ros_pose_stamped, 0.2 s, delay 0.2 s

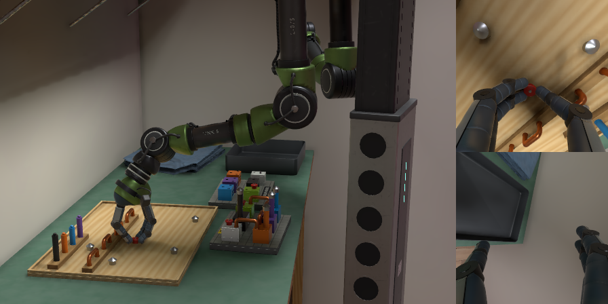R 320 -511 1095, 48 -57 -67, 43 -51 74, 126, tips 0 -75 146, 12 74 147, -12 74 147. L 405 361 858, 0 1 -100, 63 77 0, 11, tips 0 14 145, 12 -14 146, -12 -14 146. Base. Camera -454 1718 1481, 39 -88 -25, -91 -41 0
right_pose: {position: {x: 0.3198, y: -0.5111, z: 1.0949}, orientation: {x: 0.858, y: 0.313, z: 0.140, w: 0.382}}
right_gripper: {position: 0.1261}
right_thumb: {thumb_x: 0.0000, thumb_y: -0.0749, thumb_z: 0.1456}
right_index: {index_x: 0.0115, index_y: 0.0737, index_z: 0.1467}
right_middle: {middle_x: -0.0115, middle_y: 0.0737, middle_z: 0.1467}
left_pose: {position: {x: 0.4049, y: 0.3612, z: 0.8583}, orientation: {x: -0.336, y: -0.942, z: -0.002, w: 0.002}}
left_gripper: {position: 0.0107}
left_thumb: {thumb_x: 0.0000, thumb_y: 0.0138, thumb_z: 0.1447}
left_index: {index_x: 0.0115, index_y: -0.0139, index_z: 0.1462}
left_middle: {middle_x: -0.0115, middle_y: -0.0142, middle_z: 0.1463}
base: {forward: 0.0000, left: 0.0000, turn_left: 0.000}

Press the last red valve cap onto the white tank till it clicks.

right_pose: {position: {x: 0.3196, y: -0.5113, z: 1.0948}, orientation: {x: 0.859, y: 0.313, z: 0.141, w: 0.381}}
right_thumb: {thumb_x: 0.0000, thumb_y: -0.0748, thumb_z: 0.1456}
right_index: {index_x: 0.0115, index_y: 0.0736, index_z: 0.1468}
right_middle: {middle_x: -0.0115, middle_y: 0.0736, middle_z: 0.1468}
left_pose: {position: {x: 0.4231, y: 0.2461, z: 0.8802}, orientation: {x: -0.347, y: -0.938, z: 0.001, w: 0.006}}
left_gripper: {position: 0.0000}
left_thumb: {thumb_x: 0.0000, thumb_y: 0.0074, thumb_z: 0.1424}
left_index: {index_x: 0.0115, index_y: -0.0085, index_z: 0.1445}
left_middle: {middle_x: -0.0115, middle_y: -0.0077, middle_z: 0.1443}
